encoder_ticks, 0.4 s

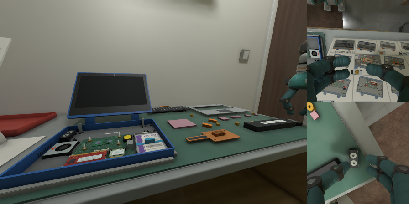R joints 73 107 -69 69 112 -77 101, 415 -664 56, 0 0 -100, -49 -87 0, 27, tips 0 -22 145, 12 22 146, -12 22 146. L joints 108 104 -52 119 118 -107 -42, 371 342 248, 0 1 -100, 1 100 1, 24, tips 0 22 129, 12 -20 131, -12 -20 130. Torso joints 401. Base. Camera 188 -24 164, 95 -25 -18, -25 -97 0
2881,3262,1266,2838,3326,1176,3195,27,0,-22,145,12,22,146,-12,22,146,3279,3227,1455,3401,3395,826,1569,24,0,22,129,12,-20,131,-12,-20,130,401,0,0,2048

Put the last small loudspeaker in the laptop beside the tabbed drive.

2877,3258,1263,2834,3322,1184,3199,27,0,-22,145,12,22,146,-12,22,146,3279,3227,1455,3401,3395,826,1569,24,0,22,129,12,-20,131,-12,-20,131,401,0,0,2048
